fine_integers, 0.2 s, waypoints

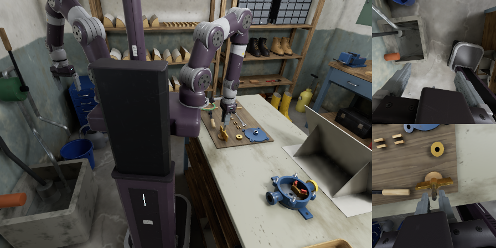R 214 -360 123, 0 0 -100, -96 -29 0, 22. L 238 499 263, 0 0 -100, 0 -100 0, 94. Base. Camera -704 -206 716, 82 6 -56, 8 -100 2
21360,-35990,12257,25199,-18731,17,2238,23827,49913,26264,31395,-1,-15,9400,0,0,0

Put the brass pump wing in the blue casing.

21473,-36046,9598,25216,-18693,77,2238,23877,49858,26264,31403,0,-26,9400,6,3,0
